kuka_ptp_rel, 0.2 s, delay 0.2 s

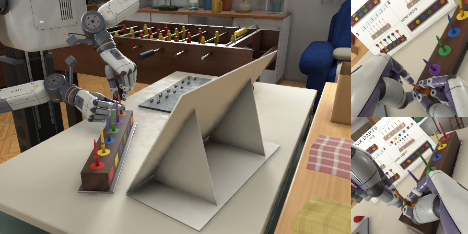R joints -12 21 -47 123 -56 -45 141, 419 -5 73, 62 73 -28, 76 -65 0, 0, tips 16 37 124, 17 53 126, 7 45 65, -10 42 57, -22 41 53. L joints 102 11 -119 125 51 -82 128, 417 0 110, 0 0 -100, -100 -8 0, 5, tips 15 -33 124, 16 -61 125, 7 -44 74, -10 -40 66, -22 -39 60. Torso joints 657. Base. Camera 1149 -628 448, -58 71 -40, 77 63 0

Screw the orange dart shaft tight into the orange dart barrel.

R: PTP_REL {A1 0.05, A2 -0.06, A3 -0.05, A4 0.01, A5 0.05, A6 -0.08, A7 -0.13}
R: GRIP(0.5)
L: PTP_REL {A1 -1.83, A2 -3.27, A3 2.01, A4 -7.17, A5 9.63, A6 -5.94, A7 13.15}
L: GRIP(4.4)
